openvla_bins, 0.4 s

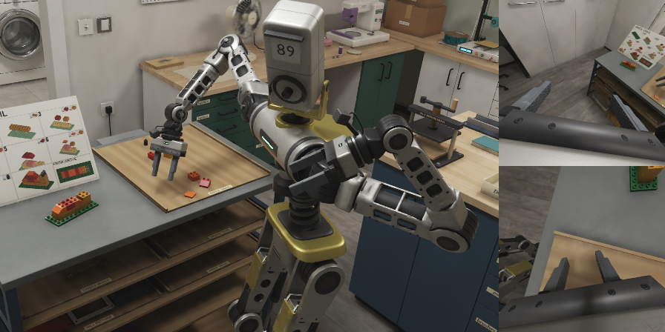R -287 29 1808, -22 97 8, -92 -24 30, 50. L 94 22 1096, -89 40 22, 7 -35 93, 110. Base. Camera 985, 7 -88 -47

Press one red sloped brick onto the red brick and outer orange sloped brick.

191 114 161 129 118 123 125 128 128 128 128 128 128 255 128 128 128
